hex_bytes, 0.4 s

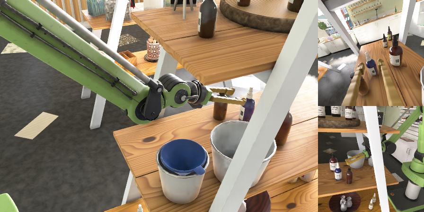R 241 521 806, 82 37 45, 44 10 -89, 42. Camera 656, -1 57 82, 100 1 0

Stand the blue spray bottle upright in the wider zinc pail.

7FA7849487CC8457798FF
